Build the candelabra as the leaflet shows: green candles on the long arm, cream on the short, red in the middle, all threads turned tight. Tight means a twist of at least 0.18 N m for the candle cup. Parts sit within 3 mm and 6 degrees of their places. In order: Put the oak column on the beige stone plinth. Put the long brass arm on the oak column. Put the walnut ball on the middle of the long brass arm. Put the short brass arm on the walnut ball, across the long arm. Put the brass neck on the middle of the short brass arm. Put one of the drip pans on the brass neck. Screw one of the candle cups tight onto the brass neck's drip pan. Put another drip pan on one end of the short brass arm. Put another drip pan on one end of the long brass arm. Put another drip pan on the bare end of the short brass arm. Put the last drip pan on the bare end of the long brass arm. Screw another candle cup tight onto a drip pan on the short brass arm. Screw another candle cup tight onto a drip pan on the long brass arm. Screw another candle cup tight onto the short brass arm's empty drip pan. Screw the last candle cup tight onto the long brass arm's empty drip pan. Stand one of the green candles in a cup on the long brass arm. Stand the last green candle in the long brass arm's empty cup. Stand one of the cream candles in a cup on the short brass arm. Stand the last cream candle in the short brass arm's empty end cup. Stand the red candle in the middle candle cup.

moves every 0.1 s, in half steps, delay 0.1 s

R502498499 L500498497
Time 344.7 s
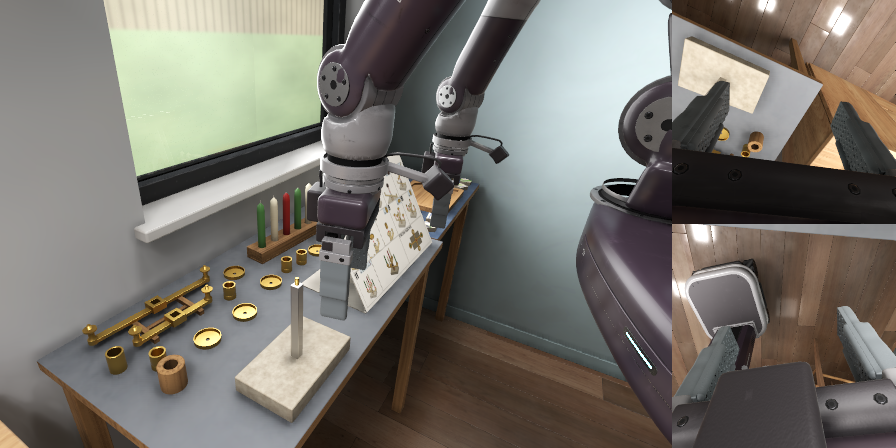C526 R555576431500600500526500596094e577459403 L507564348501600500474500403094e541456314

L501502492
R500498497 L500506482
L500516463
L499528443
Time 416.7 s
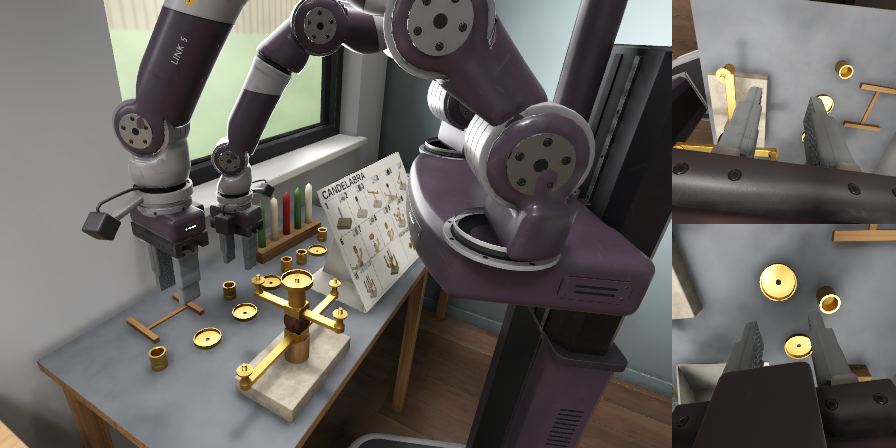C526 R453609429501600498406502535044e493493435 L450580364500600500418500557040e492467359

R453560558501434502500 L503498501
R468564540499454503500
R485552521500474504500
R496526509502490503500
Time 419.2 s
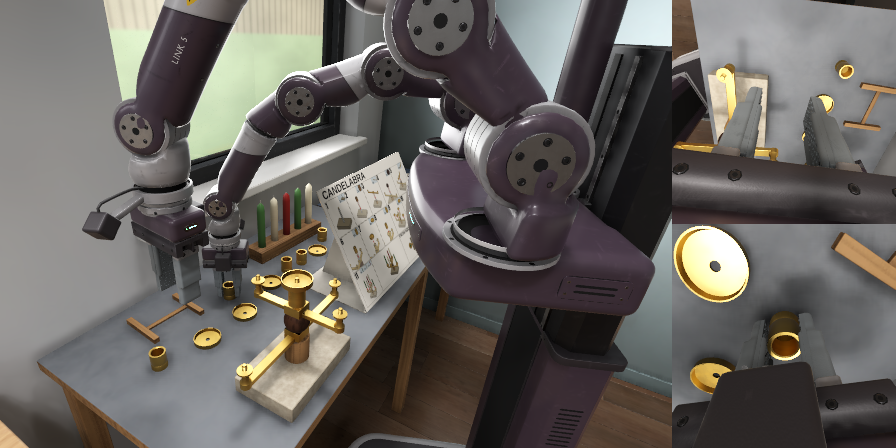C526 R443637439500600499400500492028e485524443 L450580364500600500418500557040e492467359

R502494499
R505468497500496500500
R509438492500490500500
R524420474500470500500
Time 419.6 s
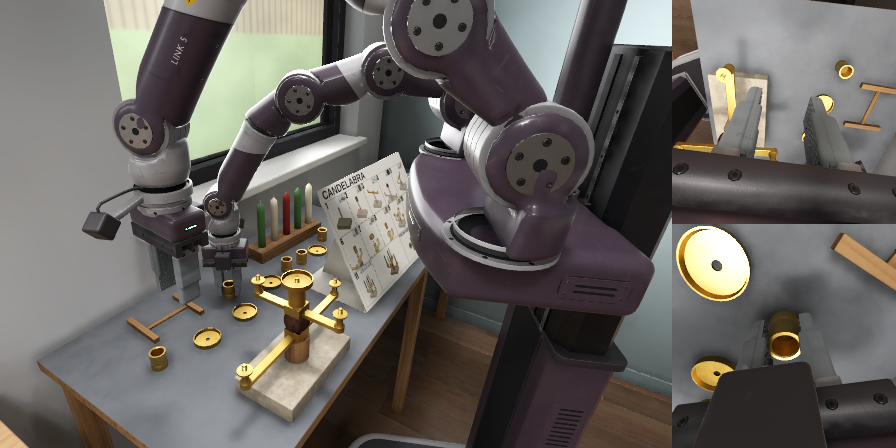C526 R443635439500600499400500491028e485521443 L449580364500600500418500557040e492467359

R542416454500448500500
R551414441500436500500
R552416439501432497500
R553416440501432497500
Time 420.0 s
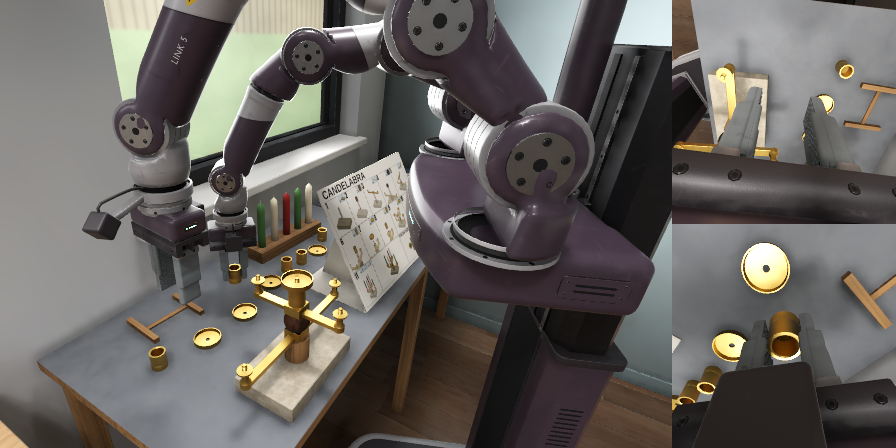C526 R451618431499600499408499460028e489502437 L450580364500600500418500557040e492467359

R554418439499432498500
R553416440499432498500
R554416439499430498500
R553416440499430498500
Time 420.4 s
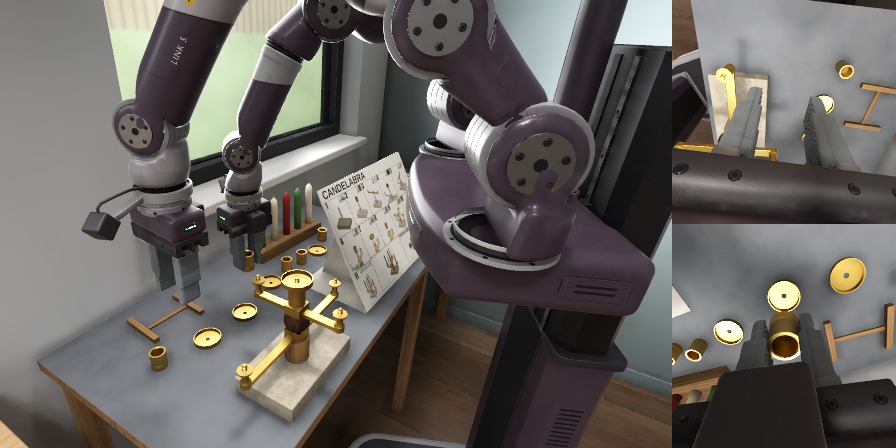C526 R461601418500600499438499422028e498485429 L450580364500600500418500557040e492467359

R554418439499432498500
R554420439501432497500
R555426436500432500500
R559444432499432498500
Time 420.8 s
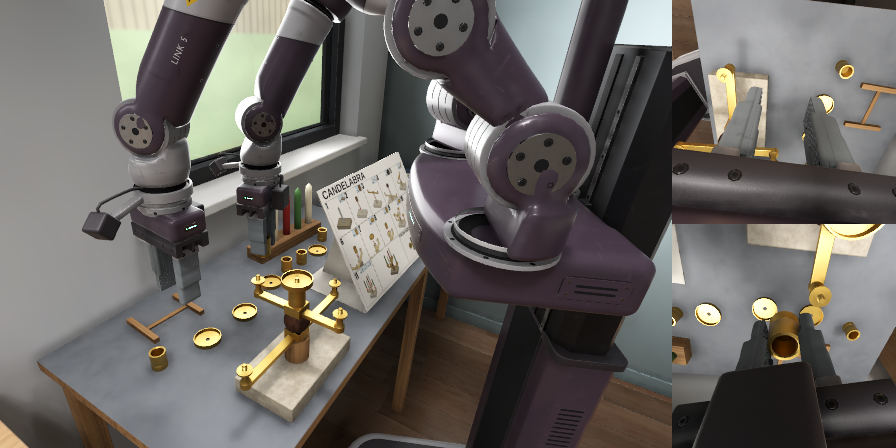C526 R472584406500600500483500401028e510471424 L450580364500600500418500557040e492467359

R565466426499432498500
R563490430499440498500
R553508440499452498500
R533512466499472498500
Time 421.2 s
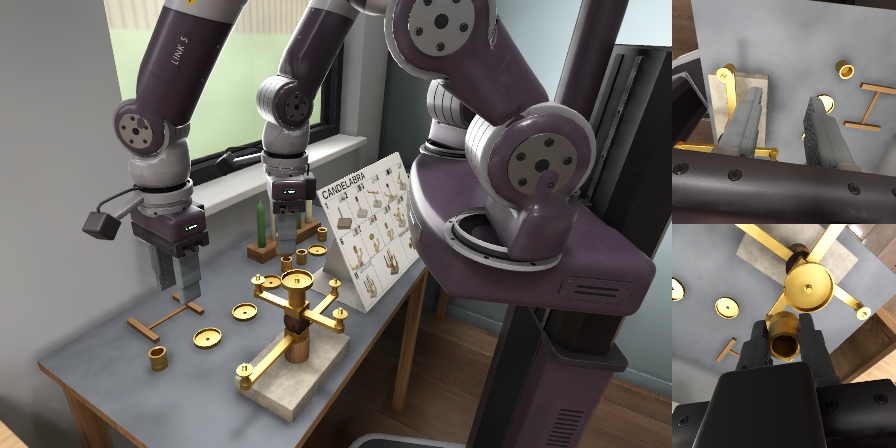C526 R485577391500600500530500404028e520465417 L450580364500600500418500557040e492467359

R513504487
hold
hold
R504498502500498500500
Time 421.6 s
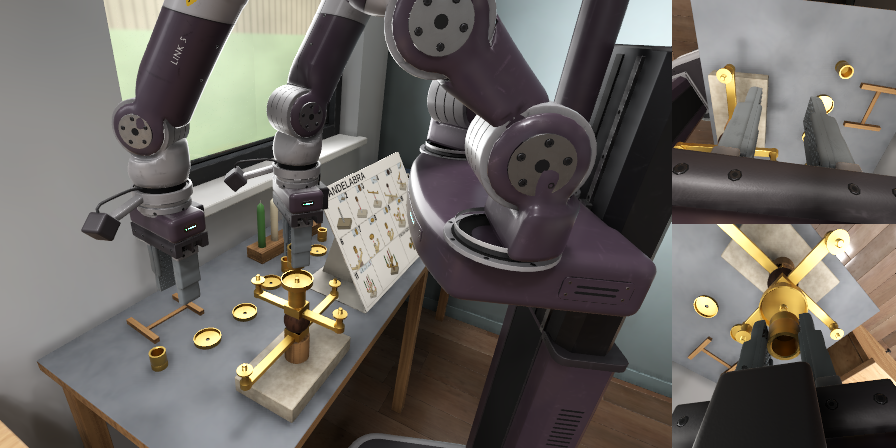C526 R489578386501600500541499409028e521466414 L450580364500600500418500557040e492467359

R503498501
R503506501500496500500
R504522502500488500500
R502530503500486500500
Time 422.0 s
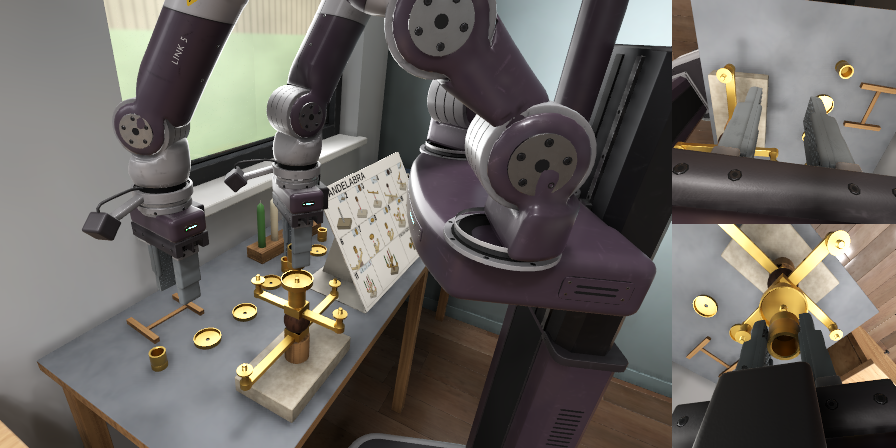C526 R489579386501600500543499410028e521467414 L450580364500600500418500557040e492467359

R501526502
R503516501
R504510502
R503504501498514501500
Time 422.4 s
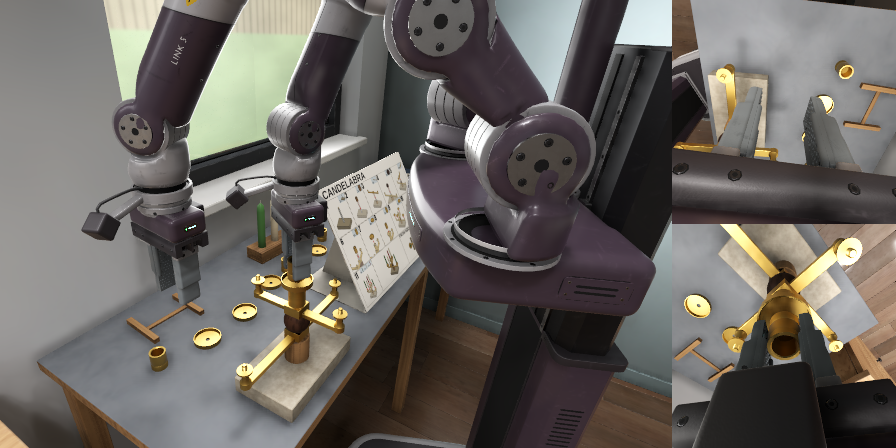C526 R489585387501600500548499412028e519470412 L449580364500600500418500557040e492467359

R503500501498538501500
R502498499500568500500
R502498499500594500500
R502498499498608501500
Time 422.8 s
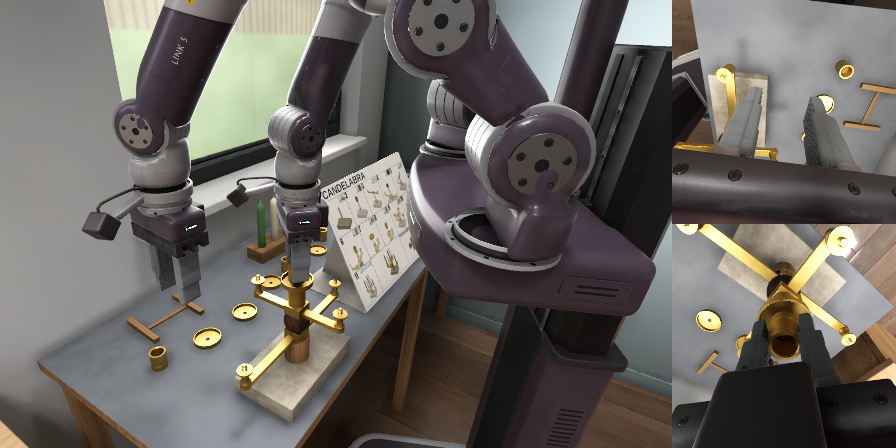C526 R489586387501600500523499403028e519471412 L450580364500600500418500557040e492467359

R502498499500614500500
R500498500500616500500
R500498500500616500500
R500498500500614500500
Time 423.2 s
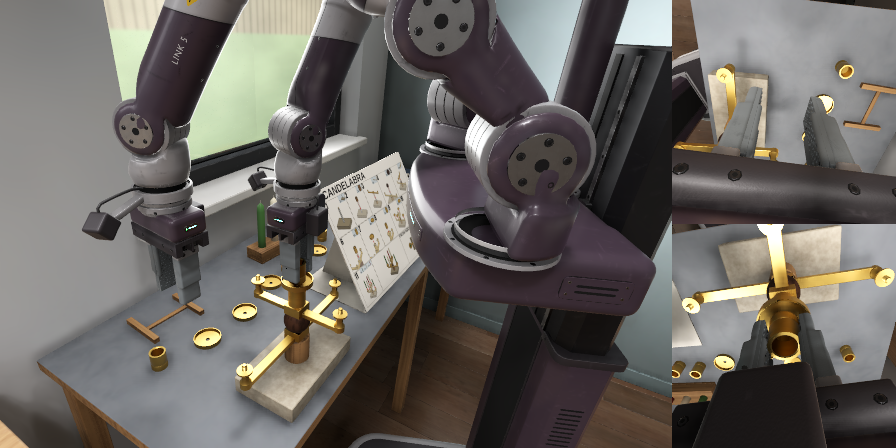C526 R489586387501600499445500417028e519471412 L450580364500600500418500557040e492467359

R501498502500614500500
R501498502500614500500
R501498502500616500500
R501498502500616500500
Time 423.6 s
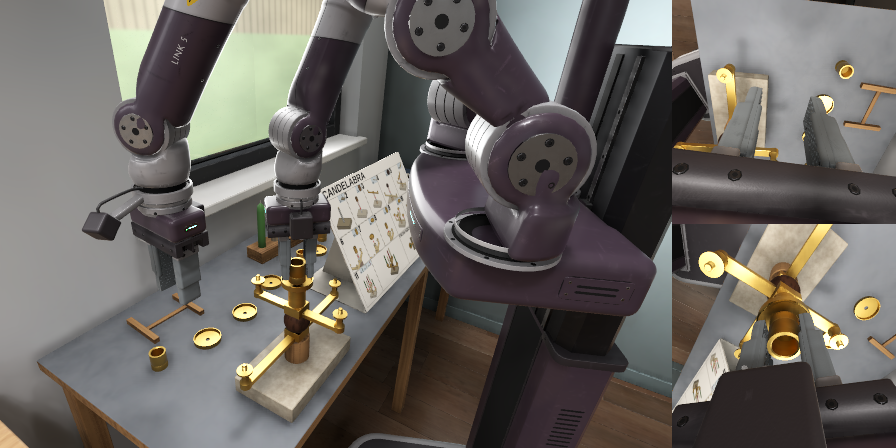C526 R489586386500600499401500485028e519471412 L450580364500600500418500557040e492467359

R501498502500614500500
R501498502500614500500
R501498502500616500500
R503498501500616500500
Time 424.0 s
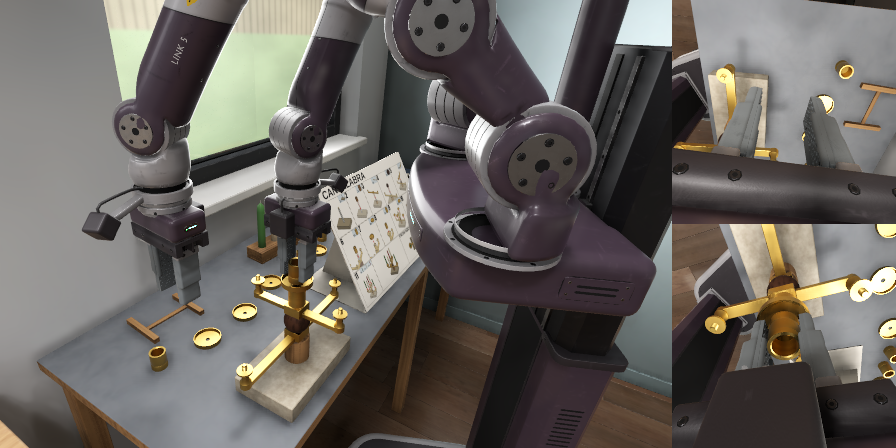C526 R489586387500600499423500564028e519471412 L450580364500600500418500557040e492467359

R503498501500616500500
R503498501498614501500
R503498501498614501500
R503498501498616501500
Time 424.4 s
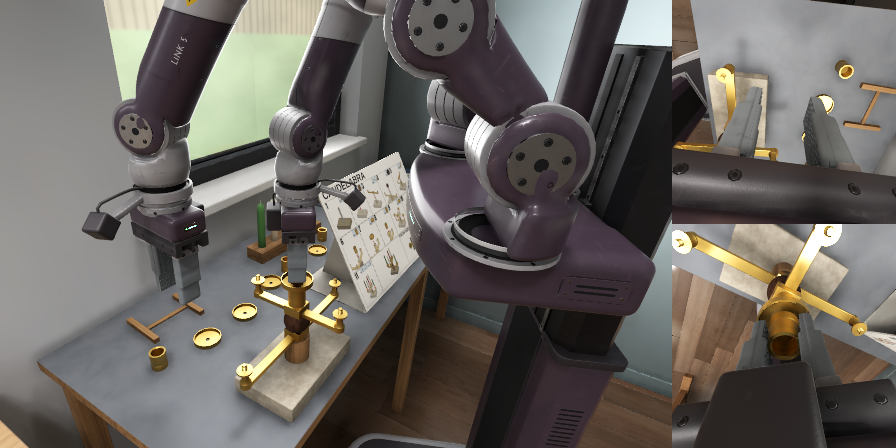C526 R489586387500600500496500600028e519471412 L450580364500600500418500557040e492467359

R503498501498616501500
R503498501498614501500
R503496501498614501500
R503496501498616501500
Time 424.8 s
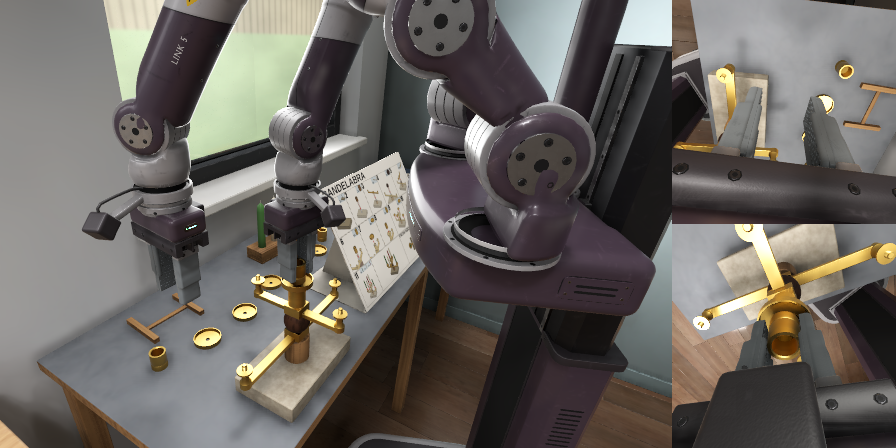C526 R489586387500600500572500569028e519471412 L450580364500600500418500557040e492467359

R503496501498616501500
R503496501498616501500
R502496499498614501500
R502496499498604501500
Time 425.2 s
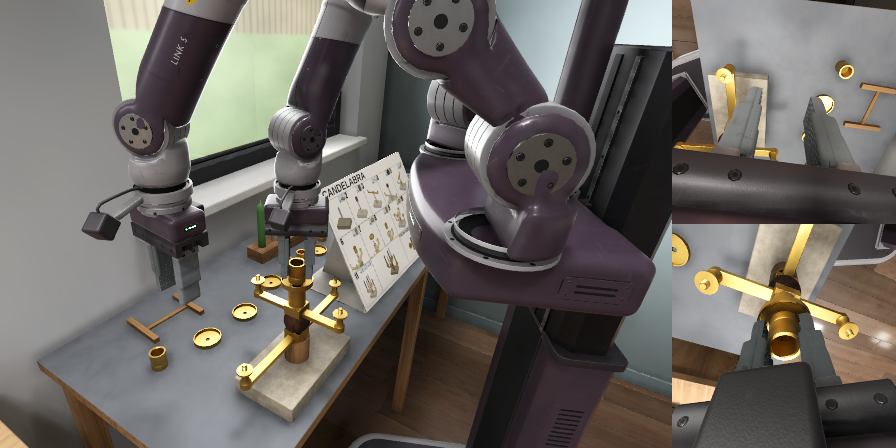C526 R489586387500600500600500492028e519471412 L450580364500600500418500557040e492467359

R502496499498584501500
R502496499498556501500
hold
R500496500498506501500
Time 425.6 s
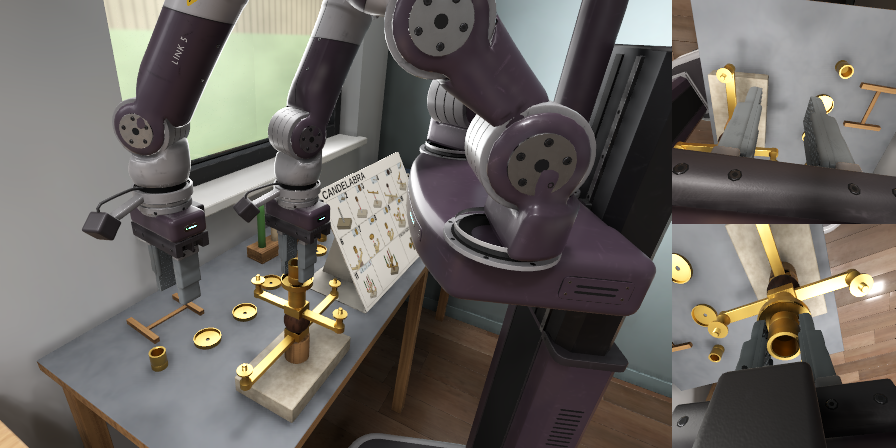C526 R489586387501600500577499436028e519471412 L450580364500600500418500557040e492467359

hold
hold
R500496500498474501510
R500496500498446501508
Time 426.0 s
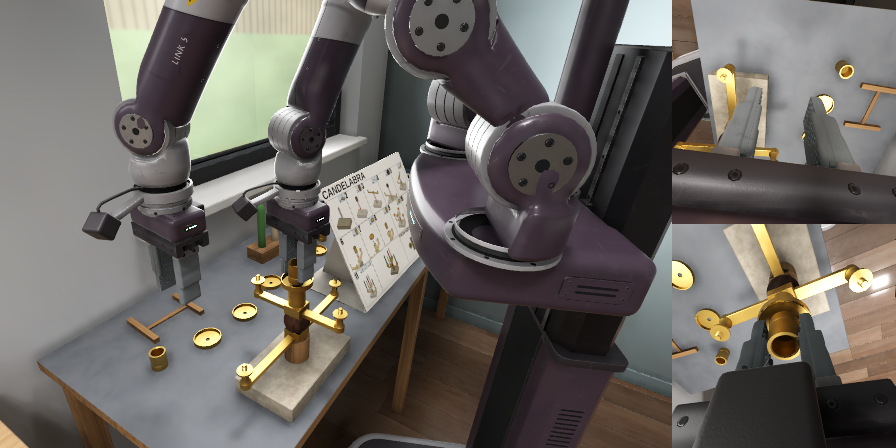C526 R489586387501600500576499435028e519471412 L450580364500600500418500557040e492467359

R500496500498416501500
R503498501500396500500
R504500502500386500500
R504500502500384500500
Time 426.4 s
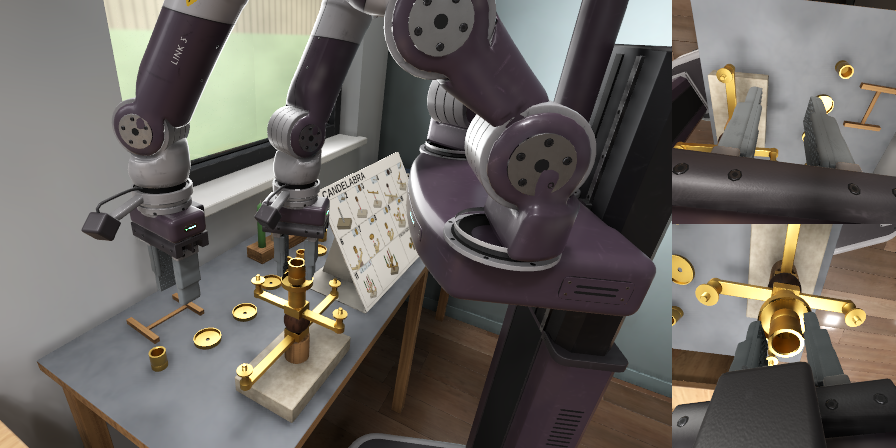C526 R489585386500600500600500494036e519471412 L450580364500600500418500557040e492467359

R504498502500384500500
R503498501498386501500
R503498501498386501500
R501498502500386500500
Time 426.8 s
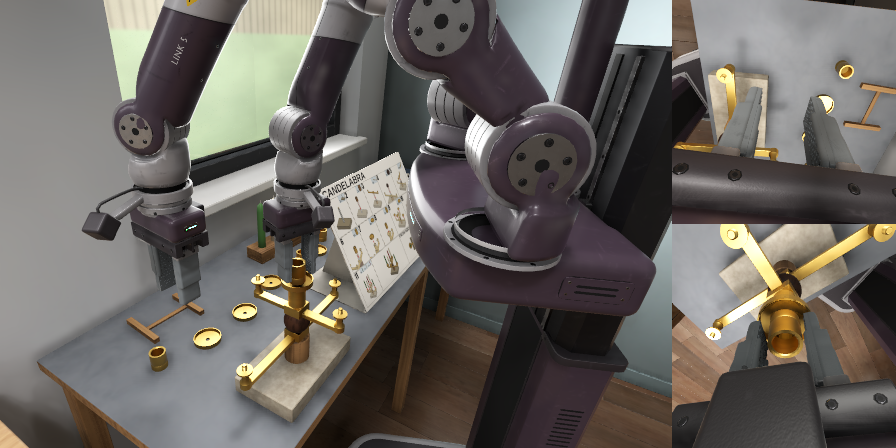C526 R489586387500600499571501570036e519471412 L450580364500600500418500557040e492467359

R501498502500384500500
R503500501500384500500
R503500501501386502500
R503498501501386502500
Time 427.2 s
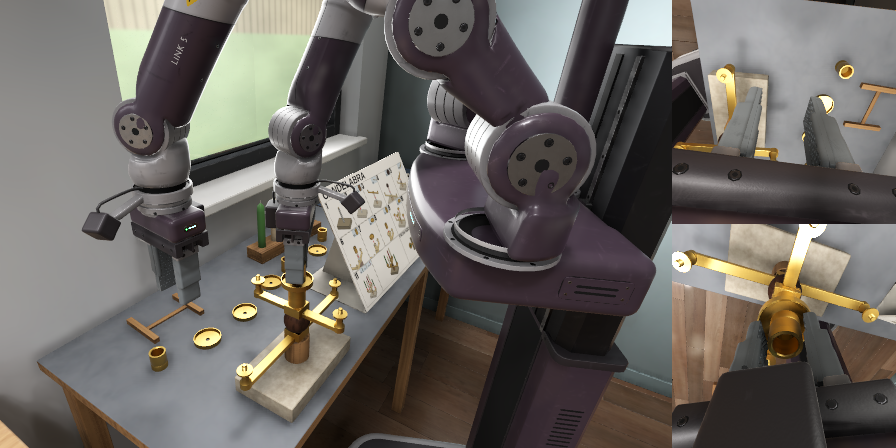C526 R489586386500600499494501600036e519471412 L450580364500600500418500557040e492467359

R503498501500386500500
R502498503500384500500
R502498503501384502500
R503498501501384502500
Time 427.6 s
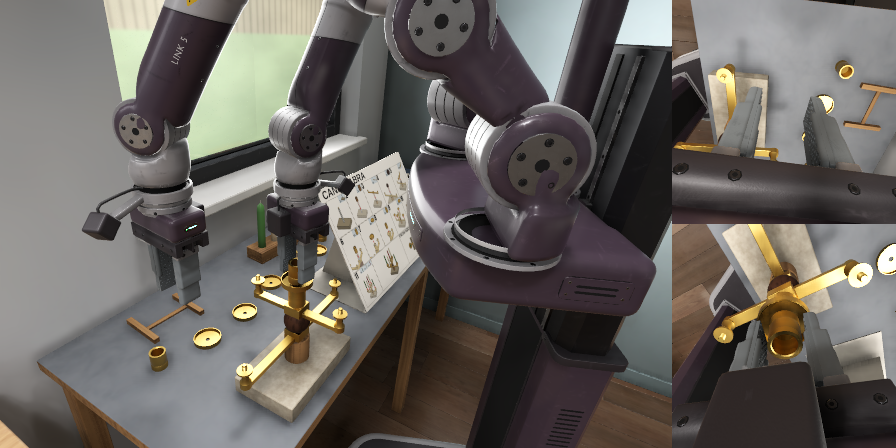C526 R489586387500600499422501562036e519471412 L450580364500600500418500557040e492467359

R503498501500386500500
R501498502500386500500
R501498502500386500500
R503500501501384502500
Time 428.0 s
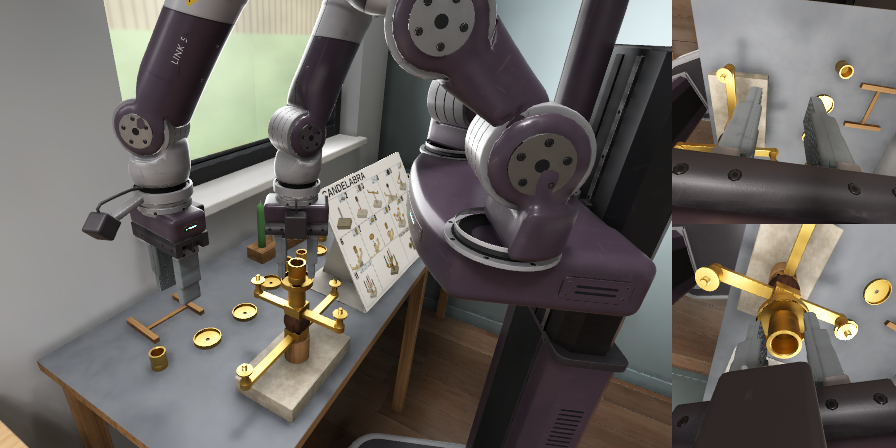C526 R489585387500600499401500483036e519471412 L450580364500600500418500557040e492467359

R503500501501384502500
R503498501500386500500
R501498502500386500500
R501498502498384501500
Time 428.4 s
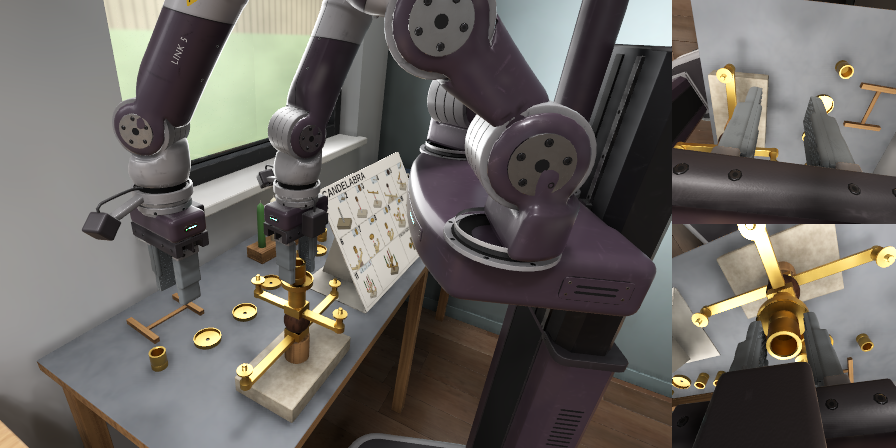C526 R489586386501600500447500415036e519471412 L450580364500600500418500557040e492467359

R501498502498384501500
R503498501500390500500
R504498502501406502500
R503498501500434500483
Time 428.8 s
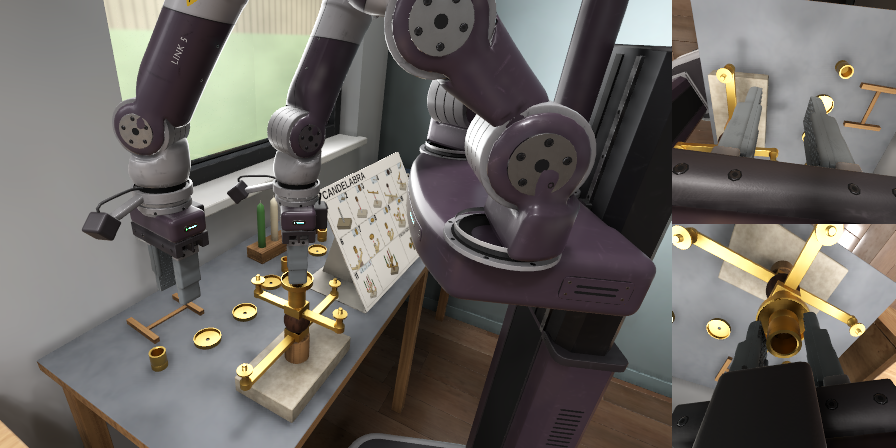C526 R489586386501600500525499403036e519471412 L450580364500600500418500557040e492467359

R501498502500488500500
R501500502498540501500
R503500501498582501500
R503500501500608500500
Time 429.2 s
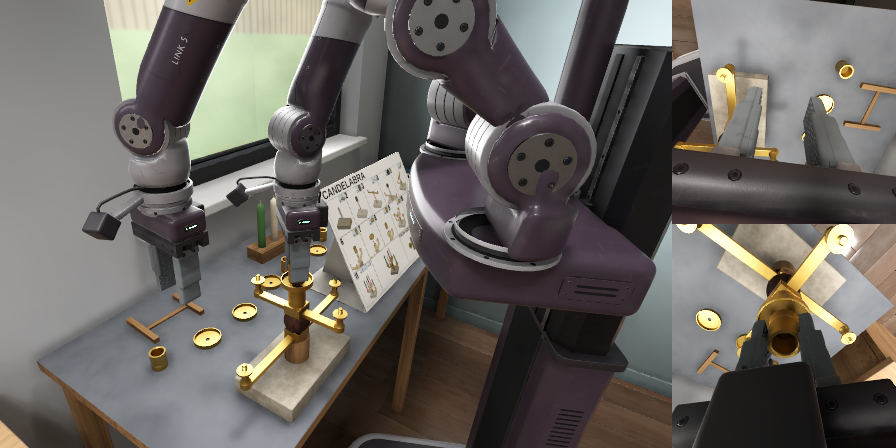C526 R489586387500600499524499403028e519471412 L450580364500600500418500557040e492467359

R503500501500618500500
R503500501500618500500
R503500501500618500500
R503500501500618500500
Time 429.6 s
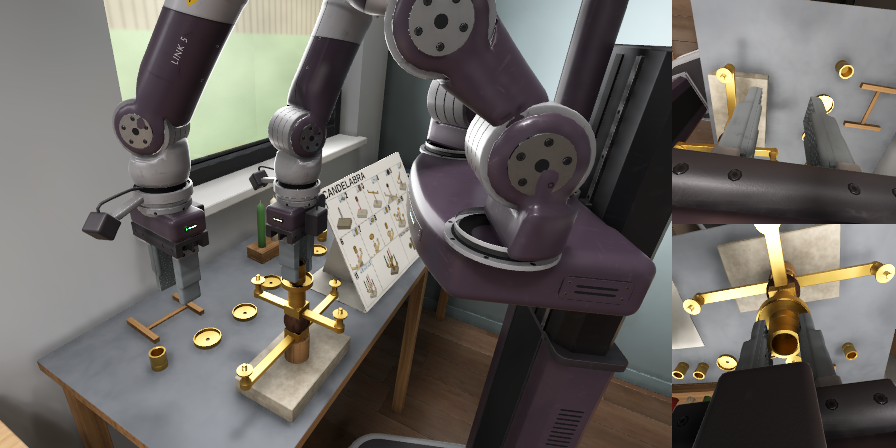C526 R489586387500600499442500418028e519471412 L450580364500600500418500557040e492467359

R503500501500618500500
R502500499500618500500
R502500499500618500500
R502500499500618500500
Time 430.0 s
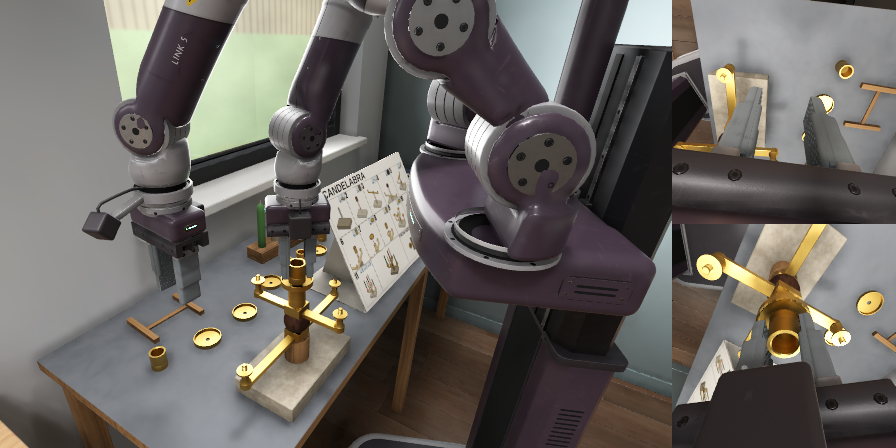C526 R489586387500600499400500491028e519471412 L450580364500600500418500557040e492467359

R502500499498620501500
R502500499498620501500
R502500499500618500500
R500500500498618501500
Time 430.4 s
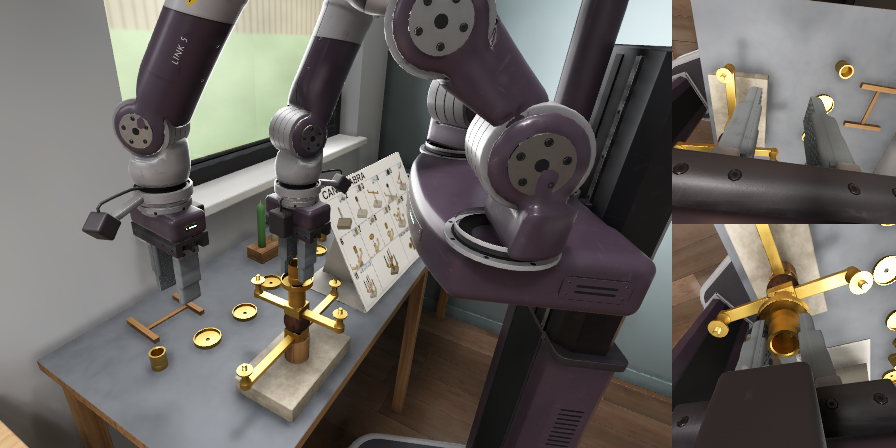C526 R489586387500600500429500570028e519471412 L450580364500600500418500557040e492467359

R500500500498618501500
R500500500498618501500
R500500500498618501500
R500500500498618501500
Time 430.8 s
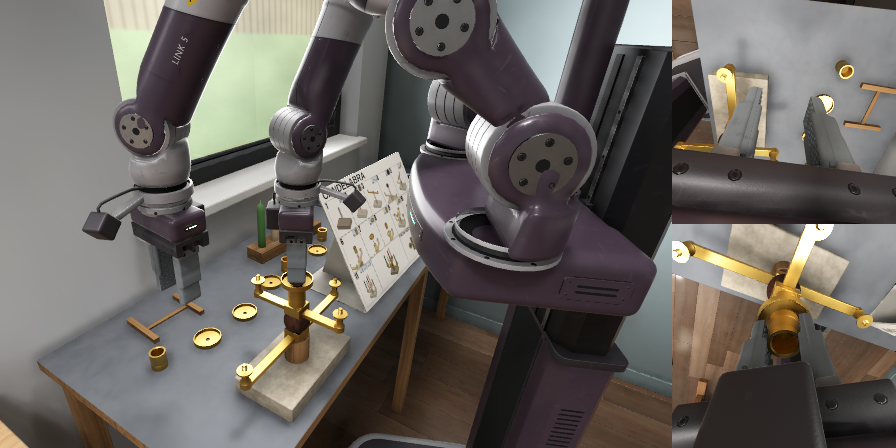C526 R489586387500600500507500600028e519471412 L450580364500600500418500557040e492467359

R500500500498618501500
R500500500498618501500
R501500502498618501500
R501500502498616501500
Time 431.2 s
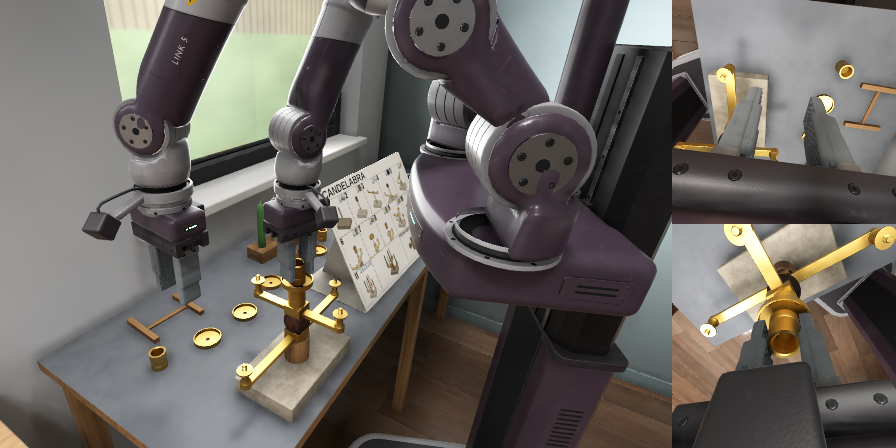C526 R489586387500600500580500560028e519471412 L450580364500600500418500557040e492467359

R501500502498598501500
R501500502498572501500
R501500502500540500500
hold
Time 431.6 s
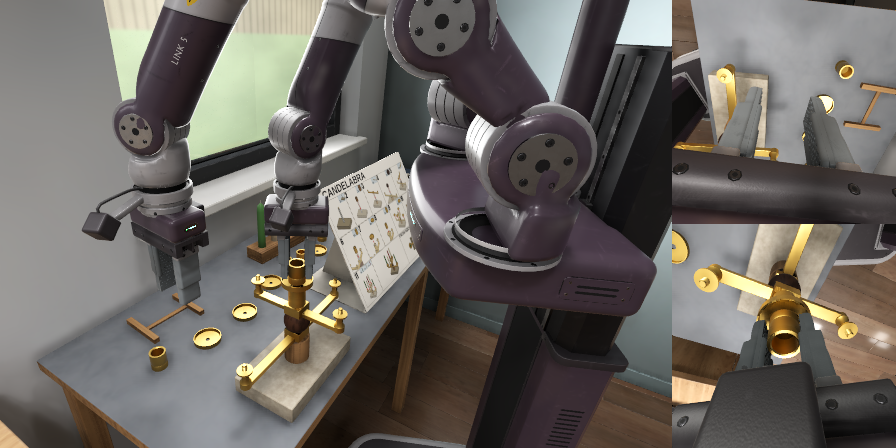C526 R489586387500600500600500501028e519471412 L450580364500600500418500557040e492467359

hold
hold
R501500502500474500510
R501500502500444500508
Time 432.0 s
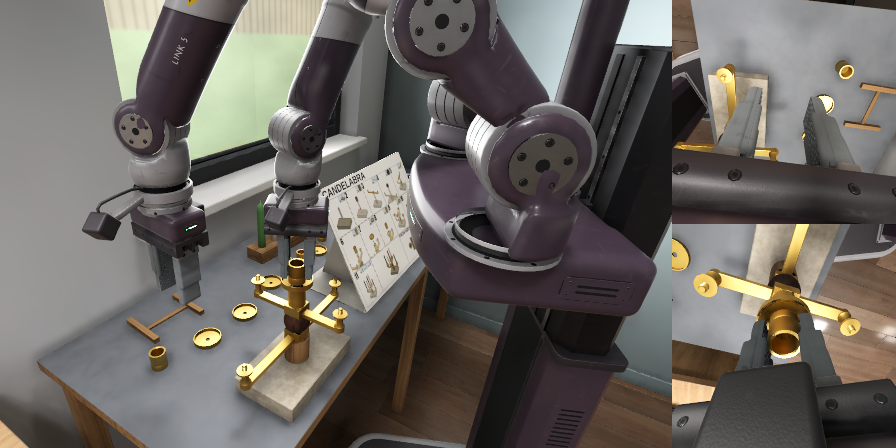C526 R489586387500600500600500499028e519471412 L450580364500600500418500557040e492467359

R501500502500414500500
R503498501498392501500
R503498501498384501500
R503498501501382502500
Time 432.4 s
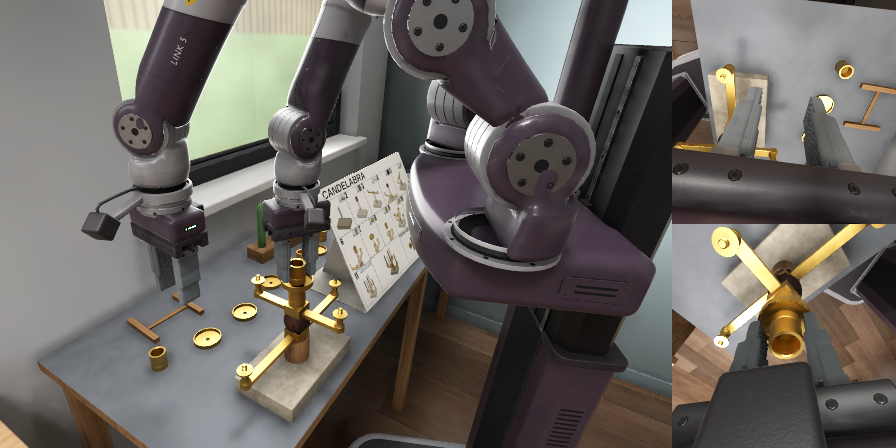C526 R489586387500600499579501561036e519471412 L449580364500600500418500557040e492467359

R503498501501382502500
R503498501500382500500
R502500503500382500500
R502500503500382500500
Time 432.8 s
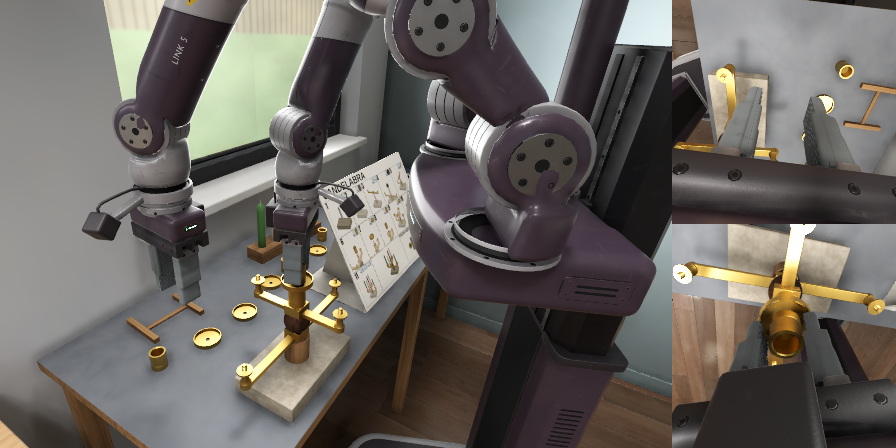C526 R489586386500600499505501600036e519471412 L450580364500600500418500557040e492467359

R503498501500382500500
R503498501501382502500
R503498501501380502500
R503498501501380502500
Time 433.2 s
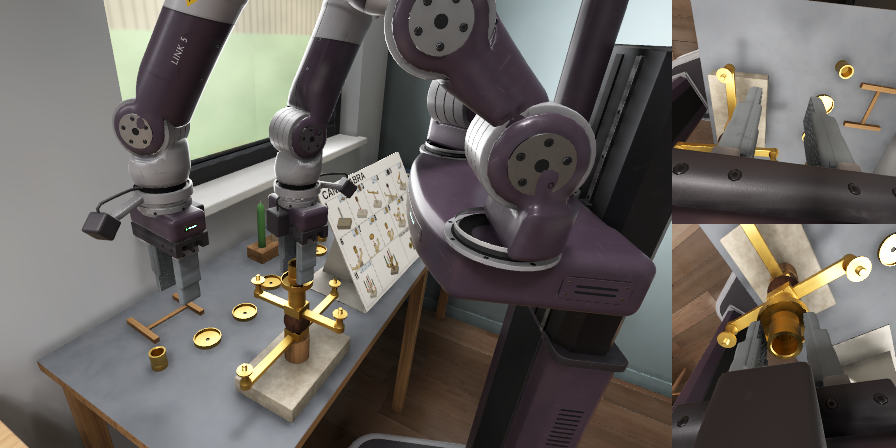C526 R489586387500600499427501569036e519471412 L450580364500600500418500557040e492467359

R501498502500382500500
R502500503500382500500
R504500502501382502500
R503498501501382502500
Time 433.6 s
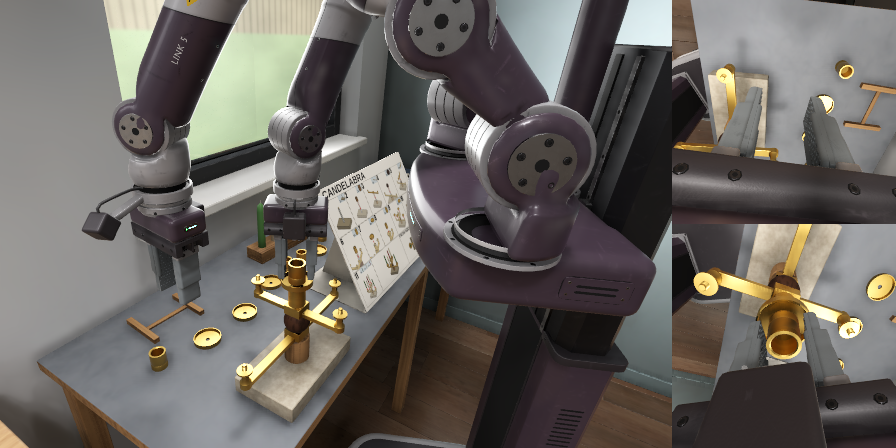C526 R489586387500600499401500489036e519471412 L450580364500600500418500557040e492467359

R503498501501382502500
R501498502500382500500
R501498502500382500500
R501498502500382500500
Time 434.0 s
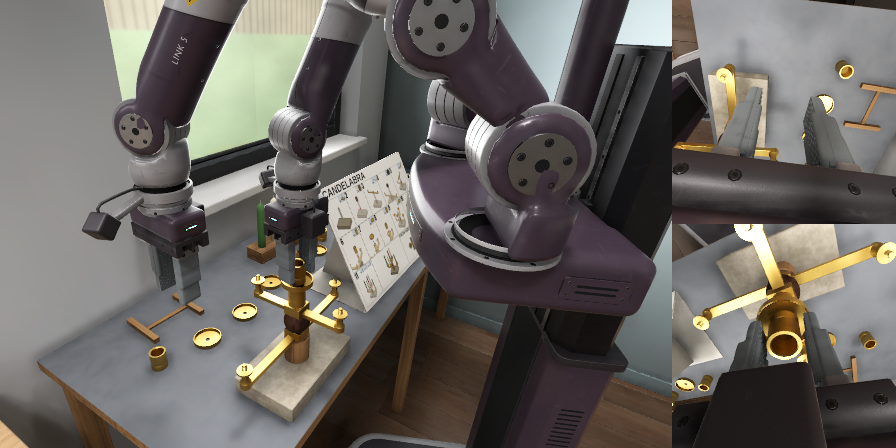C526 R489586387501600499444500417036e519471412 L450580364500600500418500557040e492467359

R503498501500382500500
R503498501498386501500
R503498501498404501500
R501498502501432502483
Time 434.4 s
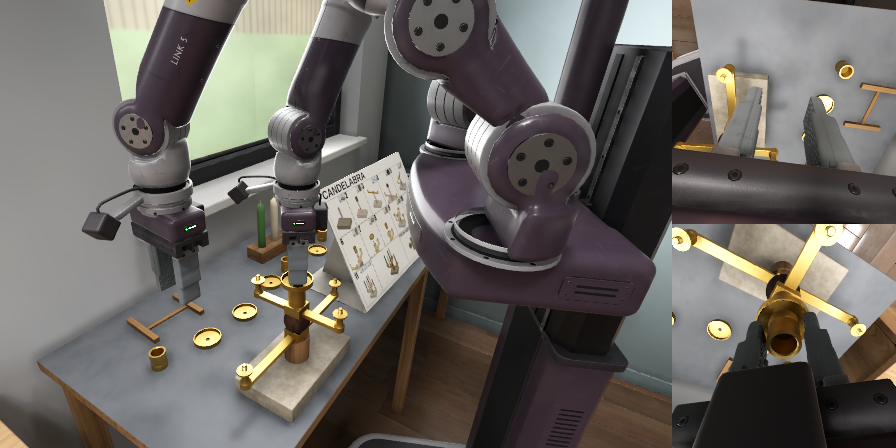C526 R489586386501600499524499403036e519471412 L450580364500600500418500557040e492467359

R501500502501486502500
R503500501500540500500
R503500501498582501500
R503500501498606501500
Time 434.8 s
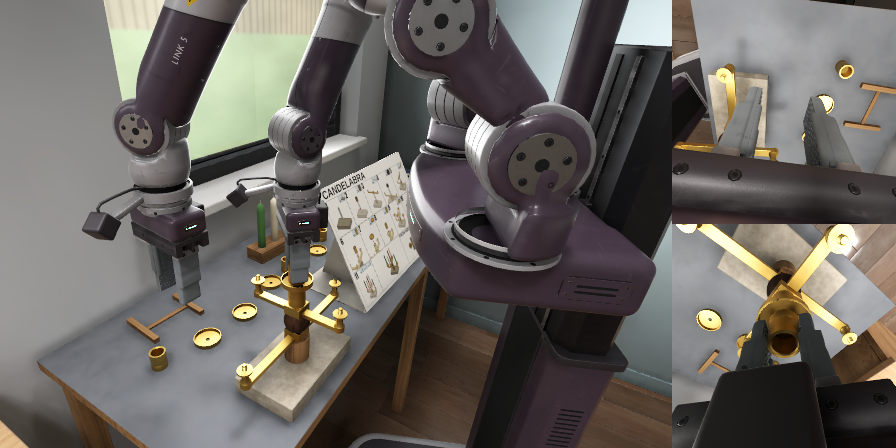C526 R489586387500600500523500403028e519471412 L450580364500600500418500557040e492467359

R503500501499618498500
R503500501499620498500
R503500501497618499500
R503500501497618499500
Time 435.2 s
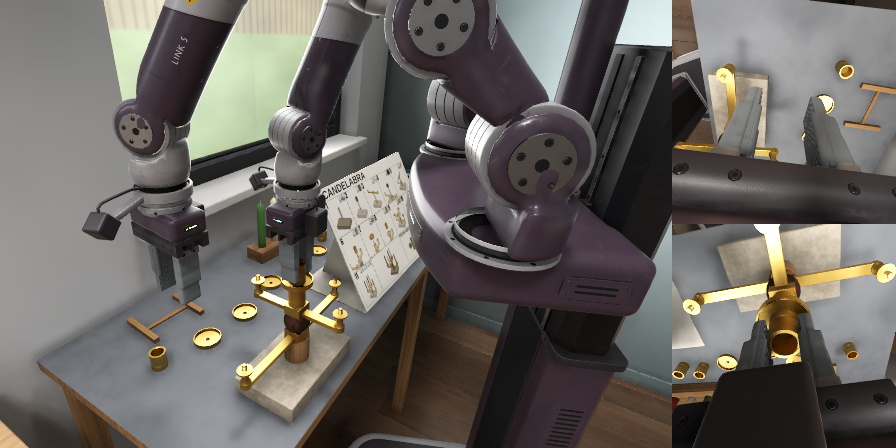C526 R489586387500600500442500418028e519471412 L450580364500600500418500557040e492467359

R502500499498618501500
R502500499498618501500
R502500499498618501500
R502500499498618501500
